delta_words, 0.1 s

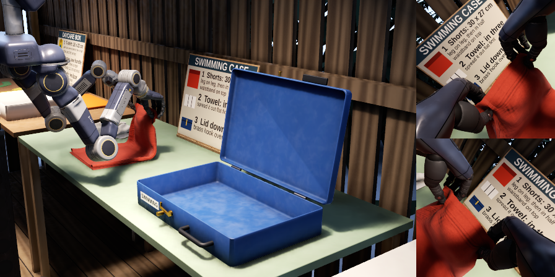R -235 530 2161, 10 98 16, 53 -19 83, 0, tips 17 46 122, 22 60 127, 5 55 125, -13 50 121, -28 52 110. L -317 529 2278, 19 98 5, -96 19 -22, 1, tips 17 -44 122, 22 -61 126, 4 -59 125, -13 -54 122, -28 -55 110. Base. Camera 716, 0 28 96, 100 1 0

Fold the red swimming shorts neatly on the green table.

R left 26 up 9 near 16 tipaway 2 tipright 1t502520490i498480493m500493497r500500500l500500500 L left 25 up 9 near 16 tipright 2 close 1t501482492i498518493m500508497r500501500l500499500 B500500500
